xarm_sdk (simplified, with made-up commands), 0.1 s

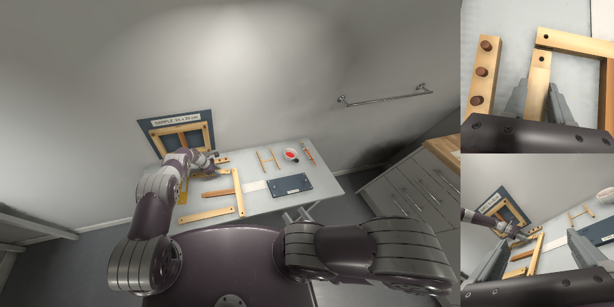R 226 -286 206, 92 38 -7, 32 -86 -41, 94. L 554 38 28, 5 -54 -84, -100 -9 0, 33. Base. Camera 16 -6 938, 59 -3 -80, -6 -100 0
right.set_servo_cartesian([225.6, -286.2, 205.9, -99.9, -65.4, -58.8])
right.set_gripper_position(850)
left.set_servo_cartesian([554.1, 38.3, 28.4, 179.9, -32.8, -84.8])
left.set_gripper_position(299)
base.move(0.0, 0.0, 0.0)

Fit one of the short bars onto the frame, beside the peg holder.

right.set_servo_cartesian([225.6, -286.5, 205.8, -99.7, -65.5, -59.0])
left.set_servo_cartesian([553.9, 38.6, 17.5, 180.3, -32.7, -84.9])
left.set_gripper_position(0)
base.move(-0.1, 0.0, 0.0)
